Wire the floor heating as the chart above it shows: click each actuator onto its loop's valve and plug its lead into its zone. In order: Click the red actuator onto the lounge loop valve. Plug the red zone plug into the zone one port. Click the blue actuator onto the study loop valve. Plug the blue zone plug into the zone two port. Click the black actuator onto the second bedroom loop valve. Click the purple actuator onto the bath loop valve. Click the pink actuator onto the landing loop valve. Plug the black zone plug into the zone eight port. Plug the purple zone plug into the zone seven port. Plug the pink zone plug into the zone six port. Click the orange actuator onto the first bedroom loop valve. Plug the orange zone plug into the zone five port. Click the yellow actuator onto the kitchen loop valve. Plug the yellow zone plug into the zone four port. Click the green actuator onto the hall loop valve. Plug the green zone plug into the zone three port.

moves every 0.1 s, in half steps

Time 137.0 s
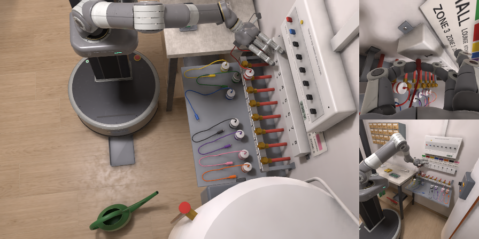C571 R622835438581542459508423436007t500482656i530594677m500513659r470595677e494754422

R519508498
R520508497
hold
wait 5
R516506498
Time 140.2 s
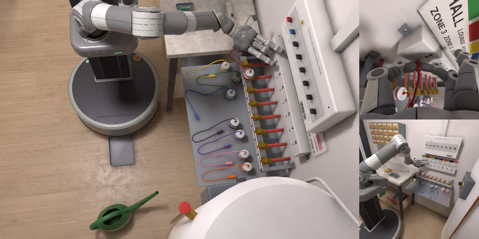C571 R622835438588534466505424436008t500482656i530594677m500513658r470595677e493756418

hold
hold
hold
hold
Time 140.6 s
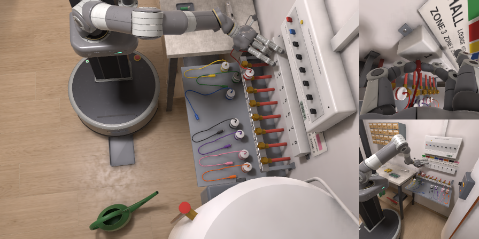C571 R622835438588534466505424436008t500482656i530594677m500513658r470595677e493756418

hold
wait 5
R512502499500500497500
R510502497501496494500
R508502497501492492500
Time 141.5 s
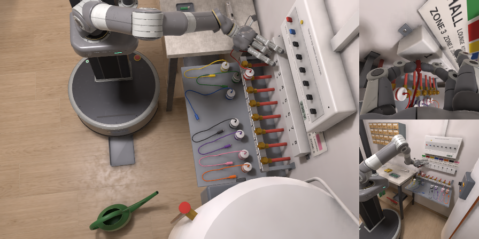C571 R622835438588533467504424435008t500482656i530594677m500513658r470595677e493756417

R508504497501488489500
R508504494502484486500
R508504494503482485500
R508502497502486486500
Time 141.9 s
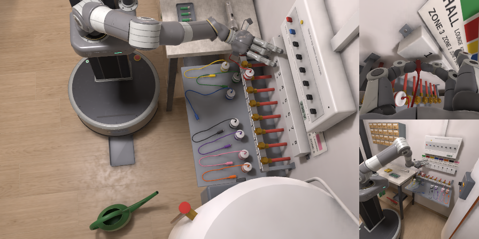C571 R622835438595524478504424435007t500482656i530594677m500512658r470595677e490761409

R508502497501490489500e494530467
R506500498501494494500e495520478
hold
hold
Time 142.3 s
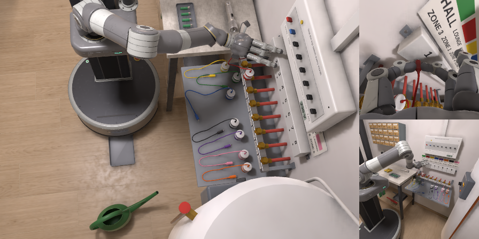C571 R622835438596520483504424435007t500482656i530594677m500512658r470595677e489765404

hold
hold
R510500500
R513500500
R517500499
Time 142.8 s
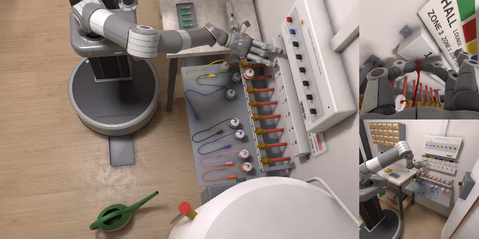C571 R623835438596520483504424435007t500482656i530594677m500512658r470595677e489765405

R520500500
hold
hold
hold
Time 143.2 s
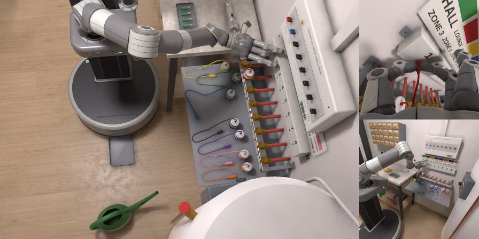C571 R624835438597520483504424435007t500482656i530594677m500512658r470595677e490765405

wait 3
R504498499
R496498498
hold
Rt500517490m500473482r500499500
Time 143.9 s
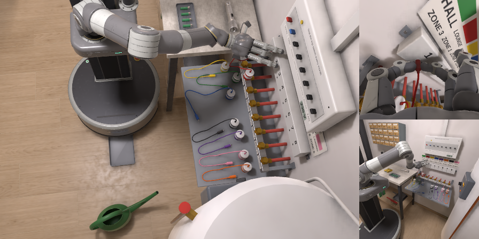C571 R624835438597520483504424435007t500481657i530594677m500512659r470595677e489765405

Rt500515491i500499500m500476484
Rt500513493m500479487r500498500
Rt500510495i500497501m500483491r500497501
Rt500508496i500498501m500487493r500498501
R499500498i500500501r500501500
Ri500502499
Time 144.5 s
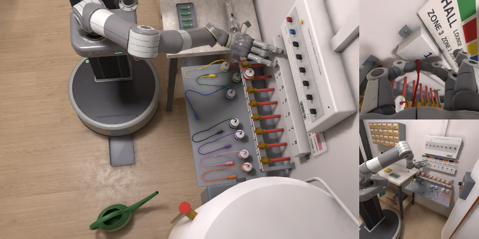C571 R623835437597519483503424435008t500481657i530592678m500512659r470592677e489765405

R499500498
hold
hold
hold
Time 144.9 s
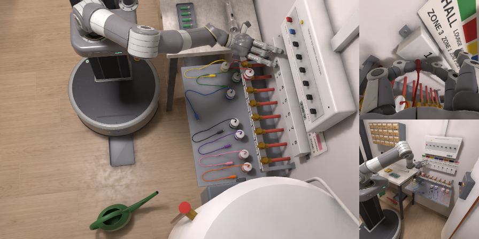C571 R623835437596520483503424435008t500481657i530594677m500512659r470593677e489765405

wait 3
R502498499t500505498m500491496r500501500
R503498500t500501500m500498500r500501500
Rt500499500m500501500r500499500
Rt500498500m500502500r500499500
Rt500496500m500503500
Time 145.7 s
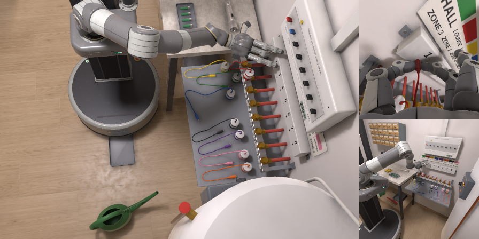C571 R623835437596520482504424435011t500480657i530594676m500513660r470593677e489765405

R501498502t500494501i500506497m500508500r500506497
R487494506t500492501i500518490m500509500r500518490
R470486514t500496500i500520489r500520489
R454480519501502502500t500499500i500517490r500520488
